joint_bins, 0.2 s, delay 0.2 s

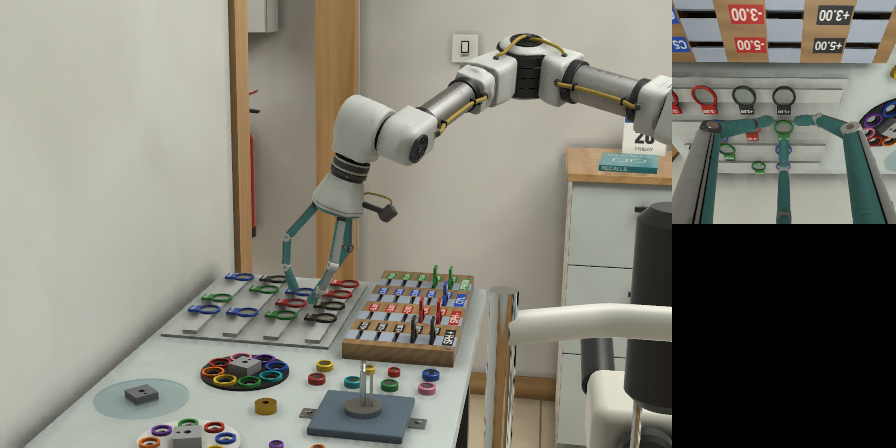R joints 111 31 -112 103 82 -67 11, 693 -79 61, 31 2 -95, 42 90 16, 33, tips 0 -24 199, 20 12 200, -20 11 199. Torso joints 291. Base. Camera 244 1353 542, 26 -93 -24, -96 -27 0

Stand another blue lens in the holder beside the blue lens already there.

122 116 127 101 126 137 118 48 128 128 128 128 128 128 128 128 128 128 128 128 128
